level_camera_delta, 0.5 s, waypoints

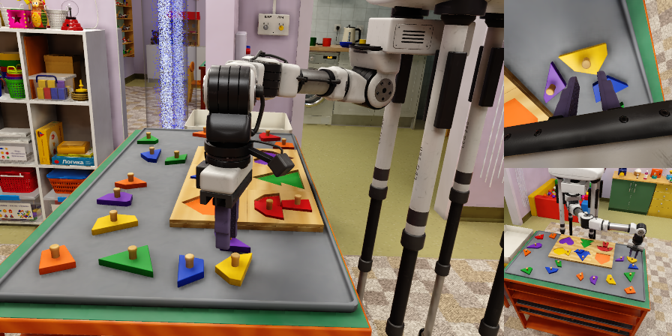R -26 318 571, 0 100 0, -25 0 -97, 28. Base. Camera 388, 1 34 94, 100 -4 0

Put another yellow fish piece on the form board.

R515533495500500500500
